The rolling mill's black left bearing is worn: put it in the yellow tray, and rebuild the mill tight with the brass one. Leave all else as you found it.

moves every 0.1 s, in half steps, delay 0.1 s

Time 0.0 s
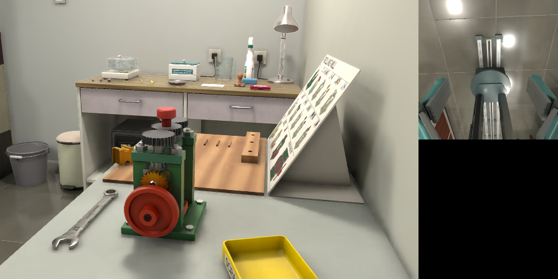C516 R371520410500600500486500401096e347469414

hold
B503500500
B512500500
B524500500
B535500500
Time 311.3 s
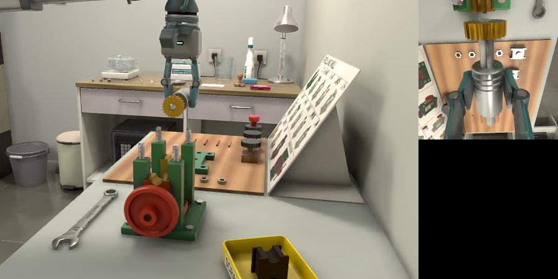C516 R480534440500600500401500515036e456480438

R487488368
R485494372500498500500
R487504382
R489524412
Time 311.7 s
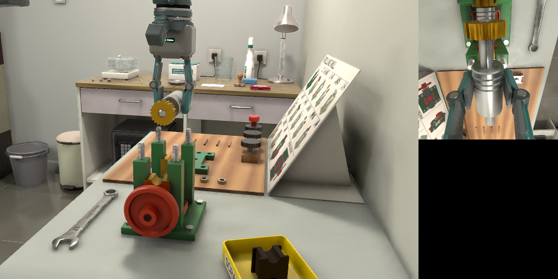C516 R478533417500600500401500515036e453478418

R494542446
R497548476
R499540494
R500522498
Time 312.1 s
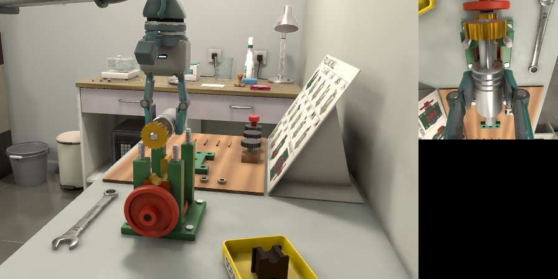C516 R477539405500600501401499514036e452484407

R498506500
hold
hold
hold
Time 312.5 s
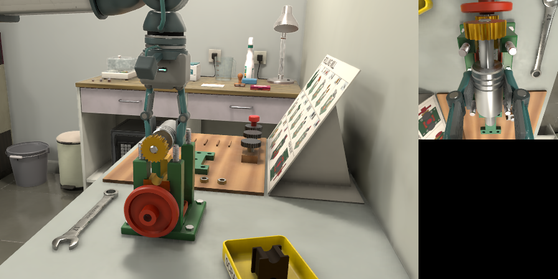C516 R477543405500600500401500514036e452487407

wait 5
R498496500
R498500500
R498506500
R500508500
R500508500
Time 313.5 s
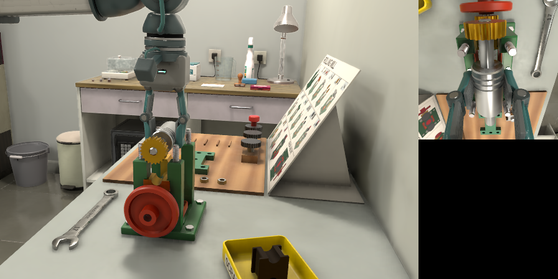C516 R477544405500600500401500514036e452488407

R500506500
R498506500
R498506500
R498508500
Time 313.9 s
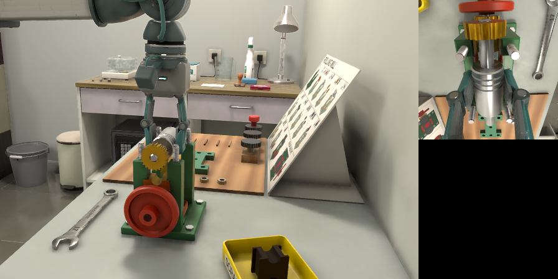C516 R477546405500600500401499514036e452490407

R498508500
R500508500
R500506500
R500506500
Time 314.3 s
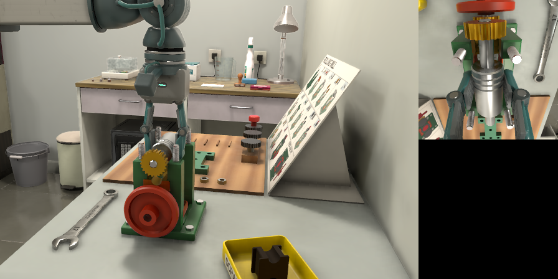C516 R477549405500600500401499514036e452493407

R498508500
R498508500
R498508500
R500506500
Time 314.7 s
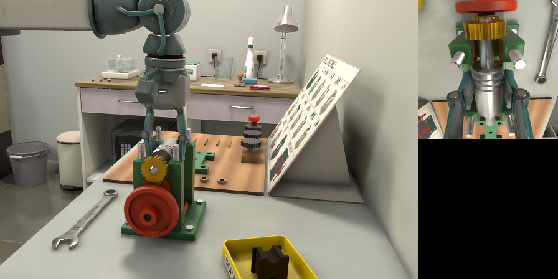C516 R477551405500600500401500514036e452495407

R500506500
R500506500
R498508500
R498508500
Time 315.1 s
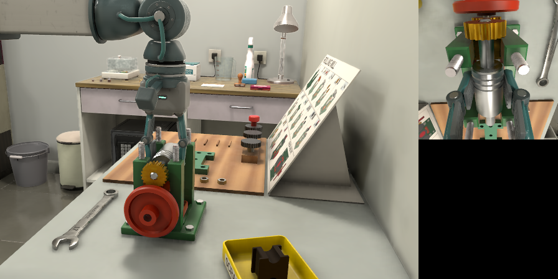C516 R477554405500600500401499514036e452497407

R498508500
R500508500
R500504500
R500500500
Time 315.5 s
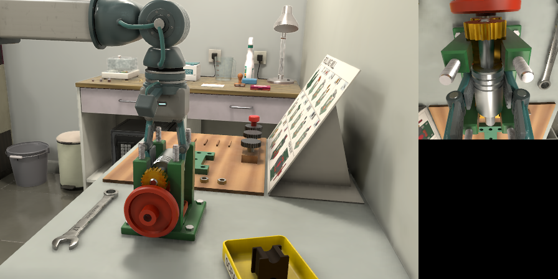C516 R477556405500600500401500514036e452499407

hold
hold
R498500500498500500512
hold
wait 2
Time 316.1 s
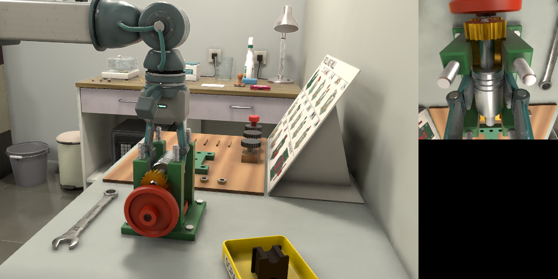C516 R477557405500600500401500515037e452500407

R500502500
hold
hold
hold
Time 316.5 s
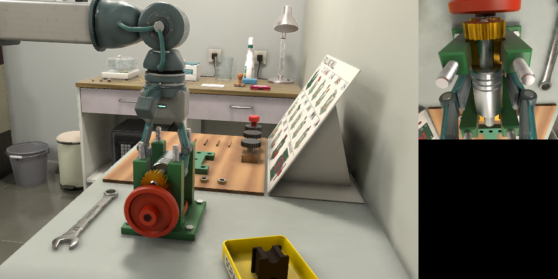C516 R477557405499600500401500514048e452500408

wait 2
R500482500
R500464500
R500434500
R500414502502498500500
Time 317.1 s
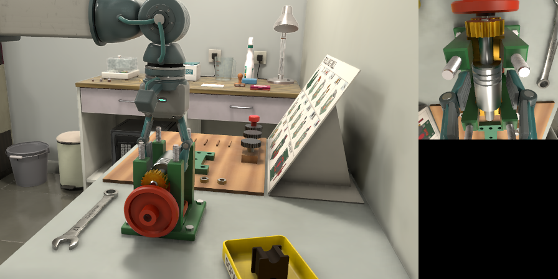C516 R477553405499600500401500514048e452497408

R500400508500492500500
R496402523500484500495
R489430561500458500500
R484464597500434500491
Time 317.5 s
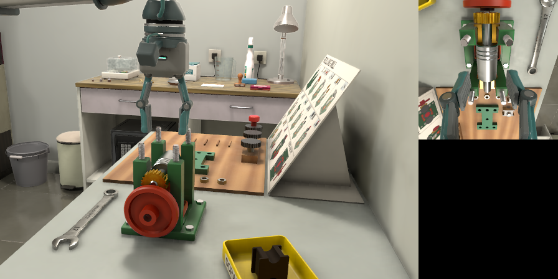C516 R476537408500600500400500508047e452484409

R481496622500414500500
R478512630500410500497
R480532626500410500500
R481550622502414500497
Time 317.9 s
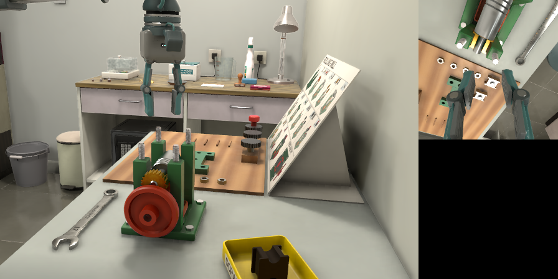C516 R473536428500600499408500460036e449481425

R481568614502420500500
R482580609502424502497
R482584605500426500500
R483586603500428500500
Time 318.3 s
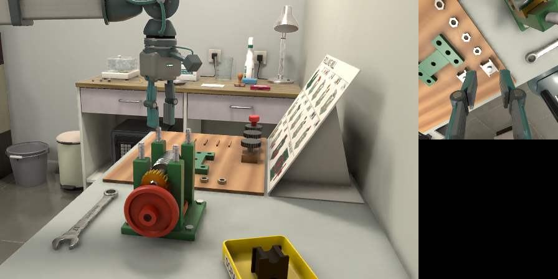C516 R470547448500600500438500422030e446490442

R484582597500432500500
R487574588500438500497
R489558569502450500500
R491540551502464500500
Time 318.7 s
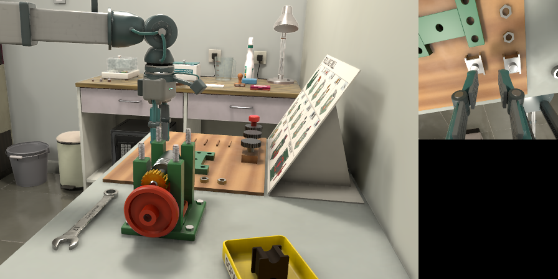C516 R467561465500600499473499404027e443502457

R495522525
R498510513500492500500
hold
R500500500
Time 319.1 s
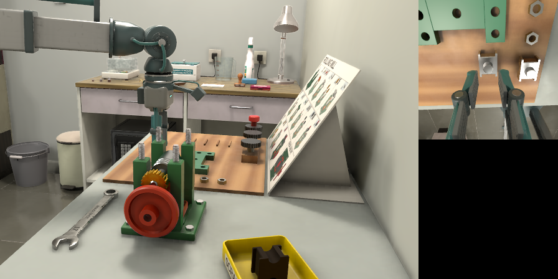C516 R467565469500600500485500401027e442507463

hold
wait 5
R502514500
R502528500
R502538500
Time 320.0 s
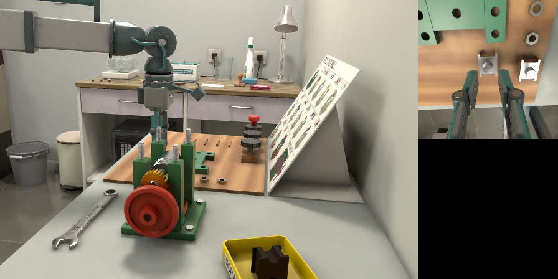C516 R467566469500600500485500401027e442507463

R500538500
R500524500
R500512500
hold
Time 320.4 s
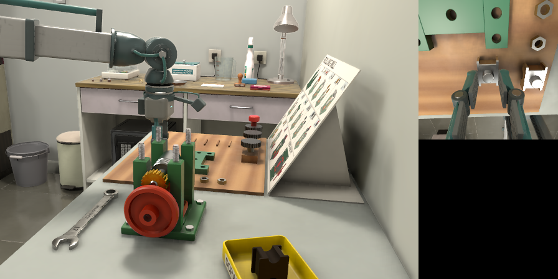C516 R467572469500600500485500401027e443512463

R500502500500498500473
hold
R500500500
hold
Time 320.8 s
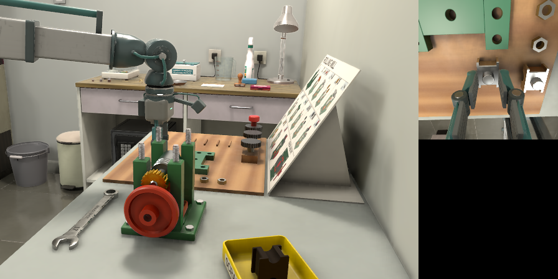C516 R467572469500600500486500401027e443513463

hold
hold
hold
hold
